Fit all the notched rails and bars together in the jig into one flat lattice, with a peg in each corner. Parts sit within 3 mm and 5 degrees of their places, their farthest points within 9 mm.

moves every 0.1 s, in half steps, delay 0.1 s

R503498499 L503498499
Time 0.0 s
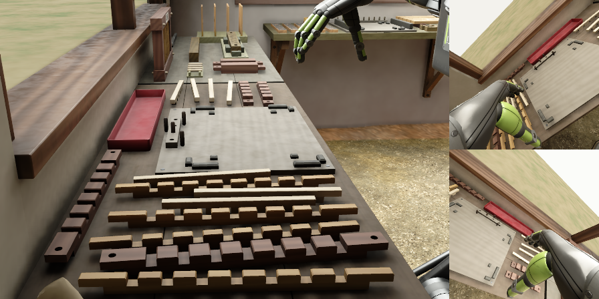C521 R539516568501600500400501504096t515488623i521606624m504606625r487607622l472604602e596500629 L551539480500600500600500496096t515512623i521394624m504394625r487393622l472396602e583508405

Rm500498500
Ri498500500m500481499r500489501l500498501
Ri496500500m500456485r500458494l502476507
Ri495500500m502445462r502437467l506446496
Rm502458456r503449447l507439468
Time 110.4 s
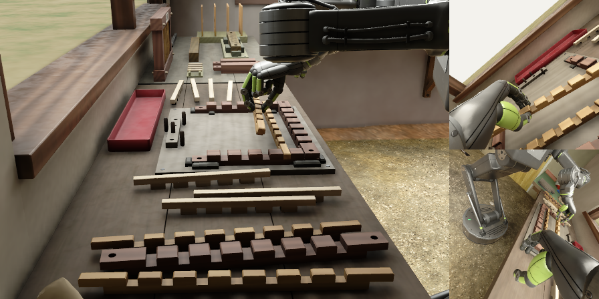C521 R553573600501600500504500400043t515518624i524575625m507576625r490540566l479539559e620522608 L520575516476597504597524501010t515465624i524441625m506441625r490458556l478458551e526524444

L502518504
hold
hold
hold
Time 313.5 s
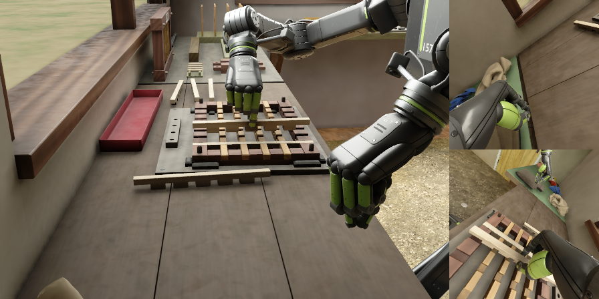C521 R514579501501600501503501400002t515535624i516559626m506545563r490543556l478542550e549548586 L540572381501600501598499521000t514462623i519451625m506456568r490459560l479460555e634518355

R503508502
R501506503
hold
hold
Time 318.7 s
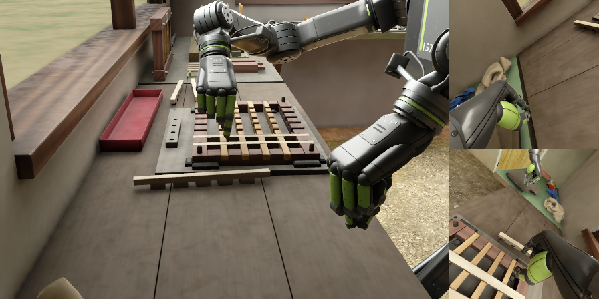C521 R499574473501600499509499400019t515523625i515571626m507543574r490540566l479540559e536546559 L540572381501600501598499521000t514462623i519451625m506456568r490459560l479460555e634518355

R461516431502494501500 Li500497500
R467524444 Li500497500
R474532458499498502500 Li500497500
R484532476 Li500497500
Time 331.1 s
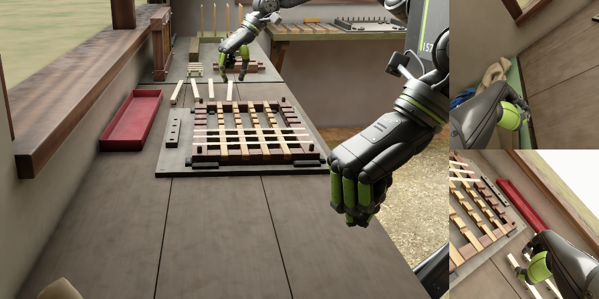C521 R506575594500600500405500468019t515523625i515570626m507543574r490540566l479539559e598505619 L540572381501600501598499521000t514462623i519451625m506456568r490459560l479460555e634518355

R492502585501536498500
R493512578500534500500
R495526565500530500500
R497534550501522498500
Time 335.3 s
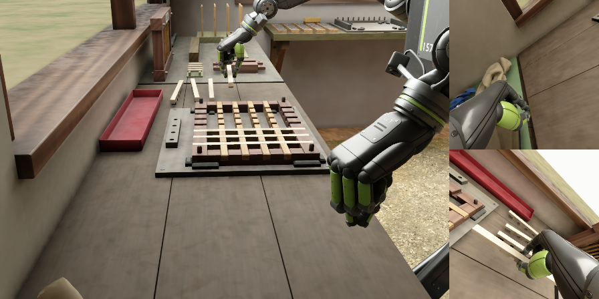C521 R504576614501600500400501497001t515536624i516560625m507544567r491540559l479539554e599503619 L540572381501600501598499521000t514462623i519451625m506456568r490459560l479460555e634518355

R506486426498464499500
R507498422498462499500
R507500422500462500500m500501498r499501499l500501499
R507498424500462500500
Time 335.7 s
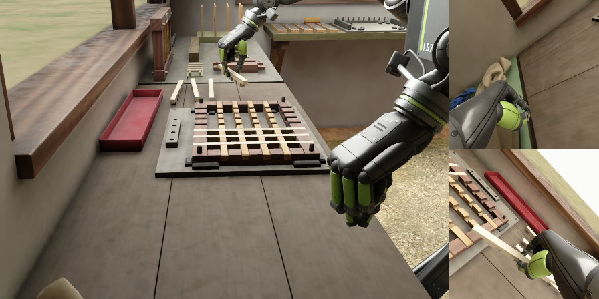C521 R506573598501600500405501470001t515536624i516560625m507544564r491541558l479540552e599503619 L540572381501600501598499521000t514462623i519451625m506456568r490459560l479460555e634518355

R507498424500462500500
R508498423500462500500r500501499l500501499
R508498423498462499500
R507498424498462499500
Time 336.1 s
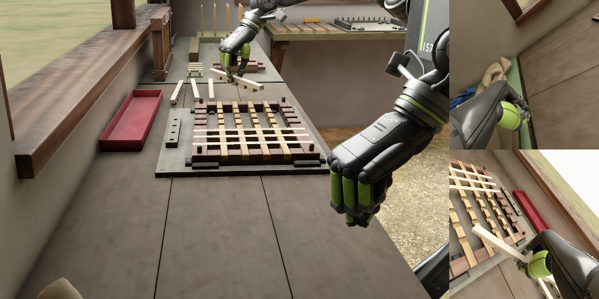C521 R508573582501600501417501444001t515536624i516560625m507545563r490542556l478542551e596508620 L540572381501600501598499521000t514462623i519451625m506456568r490459560l479460555e634518355

R507498422500462500500
R507498424500464500500
R508498423500462500500
R508498423498462499500
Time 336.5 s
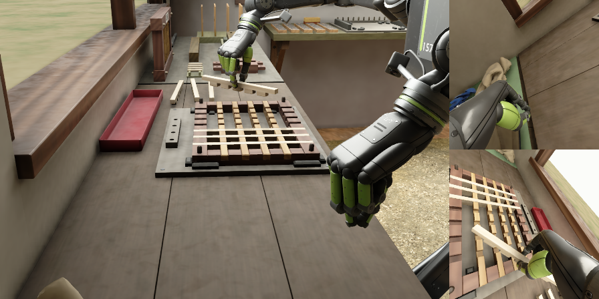C521 R509573565501600501436501424001t515536624i516560625m507545563r490542556l478542551e590516619 L540572381501600501598499521000t514462623i519451625m506456568r490459560l479460555e634518355

R508498423498462499500
R507498424499462502500
R507498424499462502500e446544473
R507498424500464500500e443546467
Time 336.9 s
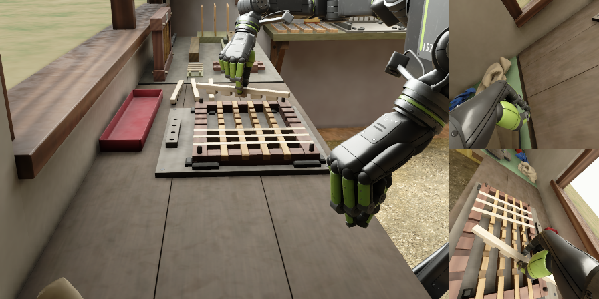C521 R511573548500600500460500408001t515536624i516560625m507545563r490542556l478542551e580528615 L540572381501600501598499521000t514462623i519451625m506456568r490459560l479460555e634518355

R507498424500464500500e442542464
R508502427498464499500e443540459
R507504432498466499500
R509510437500470500500
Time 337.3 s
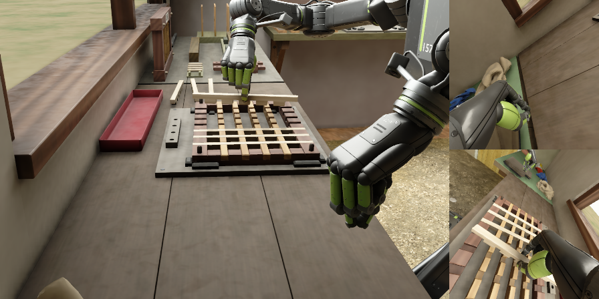C521 R513574532501600500486500401001t515536624i516560625m507545563r490542556l478542551e568537608 L540572381501600501598499521000t514462623i519451625m506456568r490459560l479460555e634518355

R507516448500474500500
R504522467500482500500
R503524483
R503516495500498500500
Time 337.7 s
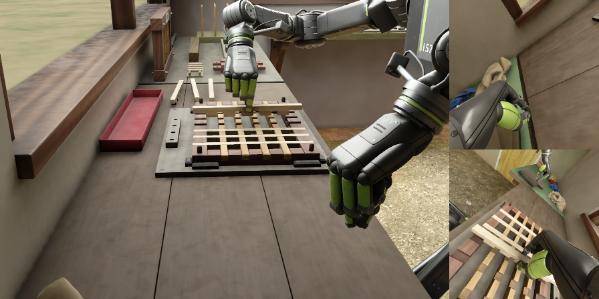C521 R513578523501600501503501400001t515536624i516560625m507545563r490542556l478542551e560543600 L540572381501600501598499521000t514462623i519451625m506456568r490459560l479460555e634518355

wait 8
R503498502
hold
hold
hold
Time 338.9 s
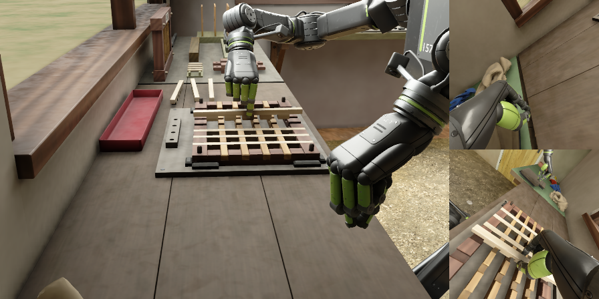C521 R514580522501600501503501400001t515536624i516560625m507545563r490542556l478542551e560544599 L540572381501600501598499521000t514462623i519451625m506456568r490459560l479460555e634518355

R503502507493498503500
R504506509489498503500
R503508507492500502500
R502508504
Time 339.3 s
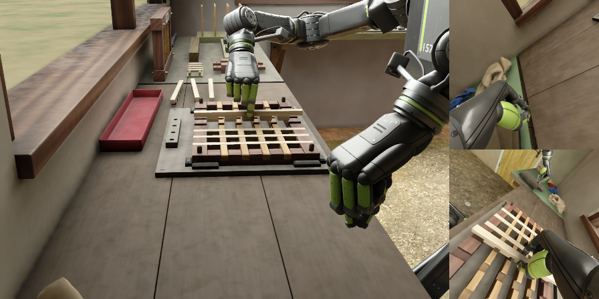C521 R514581523500600496504496400001t515536624i516560625m507545563r490542556l478542551e562544601 L540572381501600501598499521000t514462623i519451625m506456568r490459560l479460555e634518355

R503512499
R503516499
R502518501 Li500498500
R502516501
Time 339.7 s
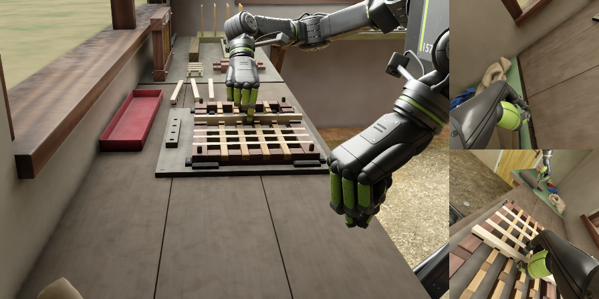C521 R514584523500600495504495400001t515536624i516560625m507545563r490542556l478542551e563545601 L540572381501600501598499521000t514462623i519451625m506456568r490459560l479460555e634518355

R502510501
R502502501
hold
hold
hold
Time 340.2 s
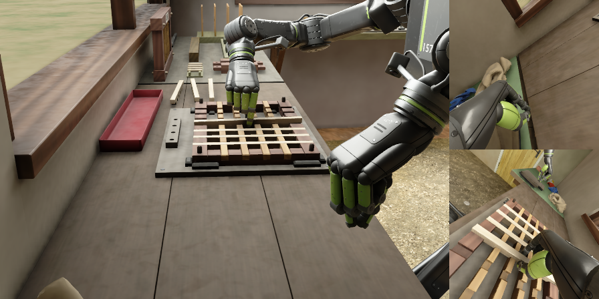C521 R514586523500600495504495400001t515536624i516560625m507545563r490542556l478542551e563546601 L540572381501600501598499521000t514462623i519451625m506456568r490459560l479460555e634518355

R501500498t502516494i503481492r500501500 Lt501497500
R502502497t502518494i504480492
R501504498t502518493
R503508499t502519493
R503512499
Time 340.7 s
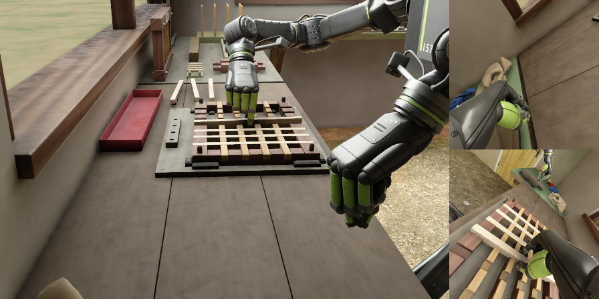C521 R514586523499600495503496400001t516536624i518559625m507545563r490543556l478542551e563546601 L540572381501600501598499521000t514462623i519451625m506456568r490459560l479460555e634518355

R503514502 Lt501497499
R503510502
hold
hold
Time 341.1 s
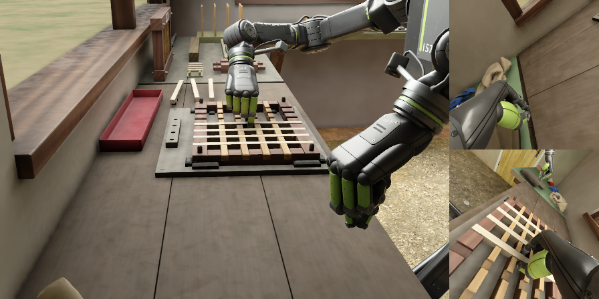C521 R514588523500600496503496400001t516536624i518559625m507545563r490543556l478542551e563547601 L540572381501600501598499521000t514462623i519451625m506456568r490459560l479460555e634518355

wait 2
R503502502t503527489i503473487
R502506501t503528487i503471485
R502512501t504529487
R502516501
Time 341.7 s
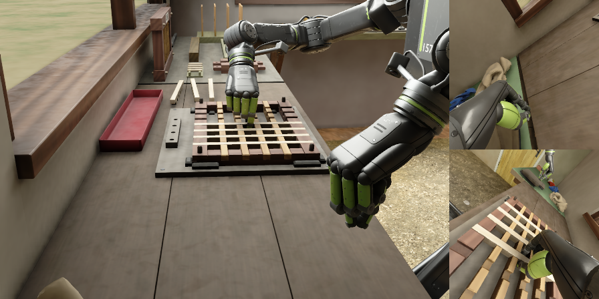C521 R514588523500600495504495400001t516536624i516559625m507545563r490543556l478542551e564547601 L540572381501600501598499521000t514462623i519451625m506456568r490459560l479460555e634518355

hold
hold
R502514501
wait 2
R502506501t502515495i502485495
R502500501500500500500t500501500i500499500
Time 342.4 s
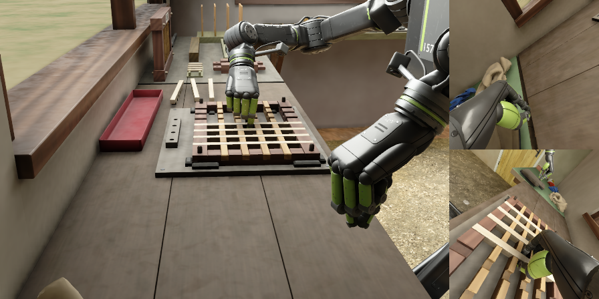C521 R514589523499600495504495400000t516536624i517559625m507545563r490543556l478542551e564548601 L540572381501600501598499521000t514462623i519451625m506456568r490459560l479460555e634518355

R502500501t500498500i500502500
R502500501t500496500i500504500
R502498501t500488500i500510500m500500502r500499502l500499501
R502494501t500487500i499512500m500499507r500499504l500500503 Li500498500
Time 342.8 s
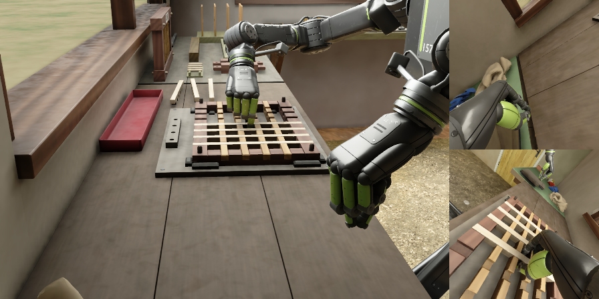C521 R514589523499600495504495400005t516533625i517562625m507545563r490543556l478542551e564547601 L540572381501600501598499521000t514462623i519451625m506456568r490459560l479460555e634518355

R502484501t500492500i499506500m499498508l500499503
R501470503m499499507r500499506l501498506 Li500497500
R498448511500504500500i499499500m499500505 Li500497500
R494432525500510500500m500500502r500499505l500500503 Li500497500
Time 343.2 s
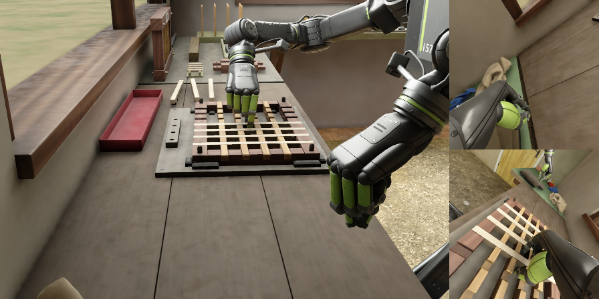C521 R514586523499600495504495400019t515523625i516571625m506543571r490541561l478541555e563546601 L540572381501600501598499521000t514462623i519451625m506456568r490459560l479460555e634518355

R484442549500520500500m500500502r500500502l500500502 Li500498500
R477464575500530500500r500500502 Li500498500
R470484590503536499500 Li500498500
R470496592503536499500 Li500498500
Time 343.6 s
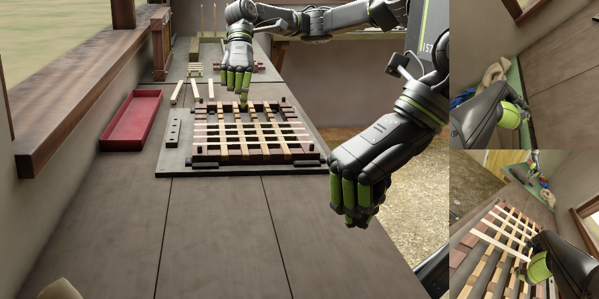C521 R510575533498600495489495401019t516523625i515571625m506543574r490541565l478540559e567540606 L540572381501600502598499521000t514462623i519451625m506456568r490459560l479460555e634518355

R469500591500538500500 Li500498500
R469500591500538500500 Li500498500
R469498591501538498500 Li500498500
R470498590503536499500 Li500498500
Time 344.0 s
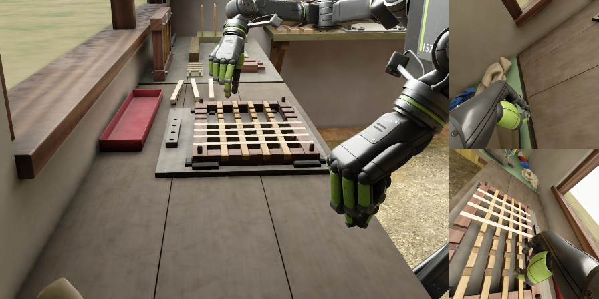C521 R503575553498600497462496408019t516523625i515571625m506543574r490541566l478540559e576533613 L540572381501600501598499521000t514462623i519451625m506456568r490459560l479460555e634518355

R469500591503536499500
R469498591500538500500
R469498591500538500500
R469498591503538499500
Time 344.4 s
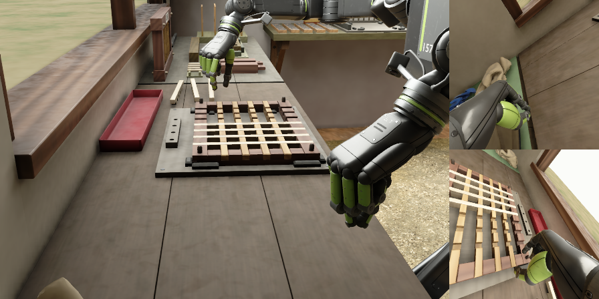C521 R496575572498600498438497421019t516523625i515571625m506543574r490541566l478540559e581528616 L540572381501600501598499521000t514462623i519451625m506456568r490459560l479460555e634518355

R468498589503538499500
R468498589501538498500e496494500
R469498591501538498500
R470498590501536498500
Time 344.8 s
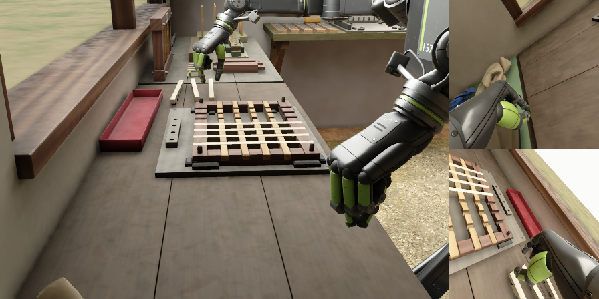C521 R488575592499600499418499442019t516523625i515571625m506543574r490541566l478540559e581527616 L540572381501600501598499521000t514462623i519451625m506456568r490459560l479460555e634518355

R468500589500536500500
R468500589500538500500
R470504585501536498500
R473512577503532499500
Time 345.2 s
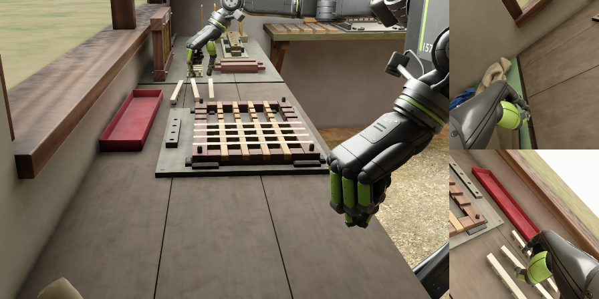C521 R481575611500600499406500467019t516523625i515571625m506543574r490541566l478540559e577529614 L540572381501600501598499521000t514462623i519451625m506456568r490459560l479460555e634518355

R478524562503526499500
R486534545502520501500
R491534525502512501500
R497528512
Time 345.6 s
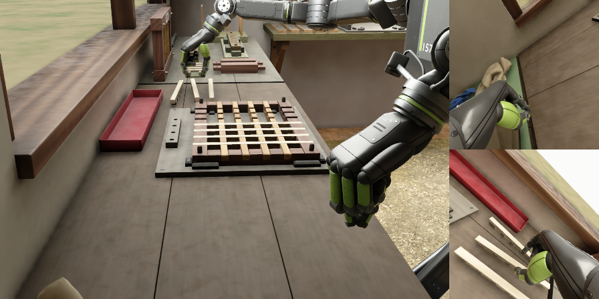C521 R476580625501600499401501486019t516523625i515571625m506543574r490541566l478540559e571533610 L540572381501600501598499521000t514462623i519451625m506456568r490459560l479460555e634518355

hold
R503502499500500500500 Li500498500
hold
hold
R501496498
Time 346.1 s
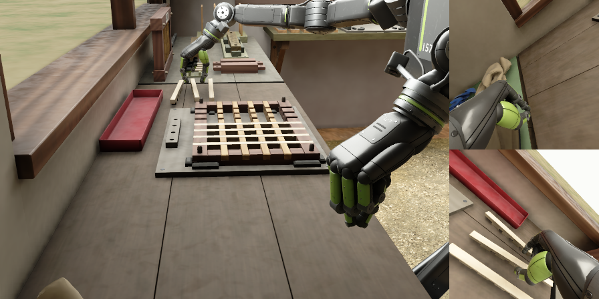C521 R475585627501600499401501488019t516523625i515571625m506543574r490541566l478540559e570535609 L540572381501600501598499521000t514462623i519451625m506456568r490459560l479460555e634518355

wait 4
R501496498
hold
R502496497
hold
hold
hold
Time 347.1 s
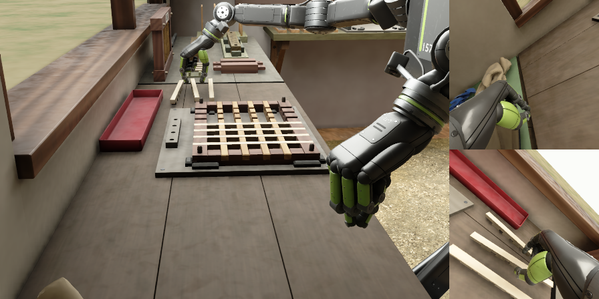C521 R475584626501600499401501488019t516523625i515571625m506543574r490541566l478540559e570535610 L540572381501600501598499521000t514462623i519451625m506456568r490459560l479460555e634518355

R503510499502502501500t500506500i500495500
R503522499
R504526498i500495500
R501522498t500504499i501496499
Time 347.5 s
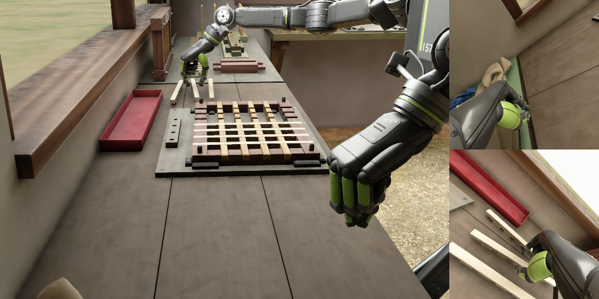C521 R475588627501600500401501489013t516528625i515567625m506543574r490541566l478540559e571535610 L540572381501600501598499521000t514462623i519451625m506456568r490459560l479460555e634518355

R503516499t500511497i501490497m500500498r500500498l501500499
R501508498t500503499i500497499m500501500r500499500l501500500
R501502498t500506498i500494498m500500498r500500498l500500499
Rt501505499i501494499m500500497r500500497l500500498
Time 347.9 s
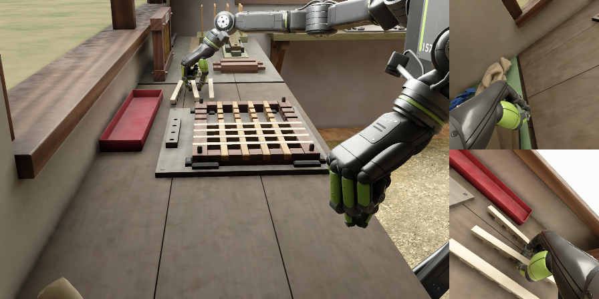C521 R475591626500600500401500489004t516533623i516561624m506543573r490540565l479540559e570537609 L540572381501600501598499521000t514462623i519451625m506456568r490459560l479460555e634518355

hold
Rt500506499m500500497r500500497l501501498
Rm500500497r500500497l501501498
Rt500508498i500493498m500500497l500501498
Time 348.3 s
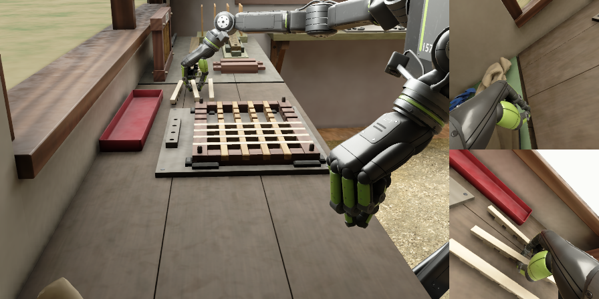C521 R475591626500600500401500489002t516534623i516560624m506543569r490540562l479540556e570537609 L540572381501600501598499521000t514462623i519451625m506456568r490459560l479460555e634518355

R503496499i501493498m500500497r500500497l500500498
R503484499t501509497i501491497m500500497l500500498
R501470498m500500497r500501497l500500498
R501444498502500501500l500501498
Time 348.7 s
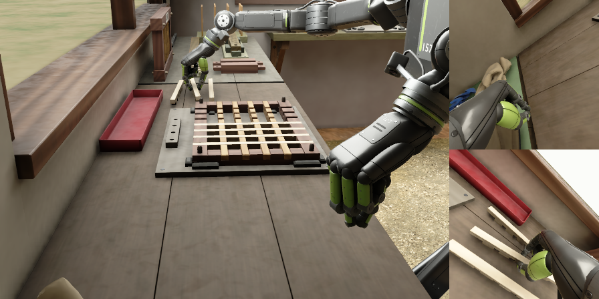C521 R476590626501600500401501489002t515535623i516559624m506543565r491540559l479541553e571537609 L540572381501600501598499521000t514462623i519451625m506456568r490459560l479460555e634518355

R505426492502496501500m500501498l500501498
R514426471500486500500r499501499
R522440446500476500500
R528462428500468500500
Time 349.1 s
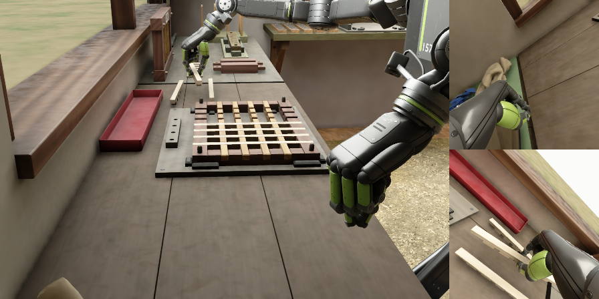C521 R477576622500600500402500482002t516535623i516559624m506544563r490542557l478542551e572532611 L540572381501600501598499521000t514462623i519451625m506456568r490459560l479460555e634518355

R533484421500464500500r500501499
R535496418500462500500e526480514
R534500415498462499500e524482510
R533498417498462499500
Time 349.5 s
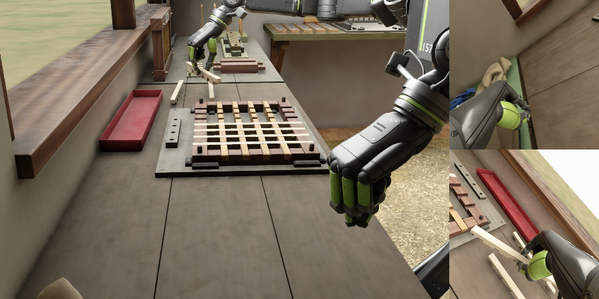C521 R484573606500600501410501457002t516535623i516559624m506544563r490542556l478542551e579528615 L540572381501600501598499521000t514462623i519451625m506456568r490459560l479460555e634518355

R533498417498462499500
R533498417498462499500
R534498420498462499500 Li500498500
R532498419500462500500
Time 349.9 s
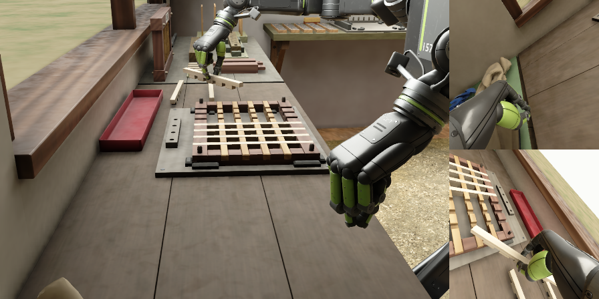C521 R491573588501600501425501434002t516535623i516559624m506544563r490543556l478542551e581526616 L540572381501600501598499521000t514462623i519451625m506456568r490459560l479460555e634518355

R533498417500462500500
R533498417498462499500
R533498417498462499500
R533498417500462500500
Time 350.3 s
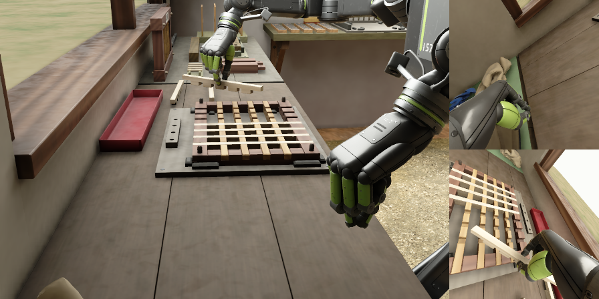C521 R498573570500600501447501415002t516535623i516559624m506544563r490543556l478542551e580528615 L540572381501600501598499521000t514462623i519451625m506456568r490459560l479460555e634518355

R534498420500462500500
R535498418498462499500
R532498419498462499500e468524480
R531500420500464500500e466520479
